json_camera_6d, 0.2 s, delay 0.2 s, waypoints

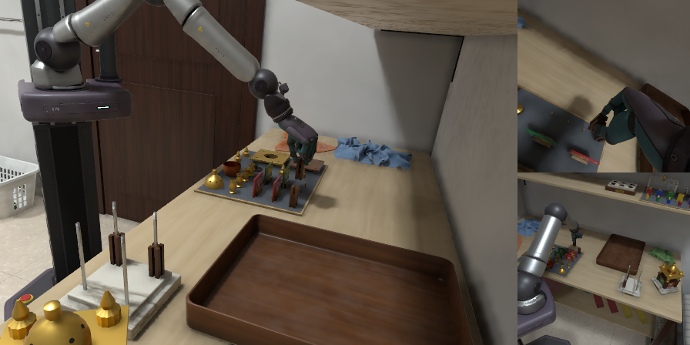R 120 -35 1033, -2 86 51, 94 19 -28, 6, tips 16 32 124, 16 60 126, 7 45 63, -10 42 56, -22 41 51. Camera 472, 8 -93 -37
{"arm": {"position": [0.120, -0.035, 1.033], "rotation": [0.338, -0.477, 0.811, 0.941, 0.186, -0.282], "gripper": 0.006, "thumb": [0.016, 0.032, 0.124], "index": [0.016, 0.060, 0.126], "middle": [0.007, 0.045, 0.063], "ring": [-0.010, 0.042, 0.056], "little": [-0.022, 0.041, 0.051]}}

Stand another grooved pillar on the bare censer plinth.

{"arm": {"position": [0.068, -0.049, 0.938], "rotation": [0.338, -0.477, 0.811, 0.941, 0.189, -0.281], "gripper": 0.000, "thumb": [0.017, 0.048, 0.118], "index": [0.019, 0.043, 0.119], "middle": [0.007, 0.045, 0.063], "ring": [-0.010, 0.041, 0.057], "little": [-0.021, 0.041, 0.051]}}
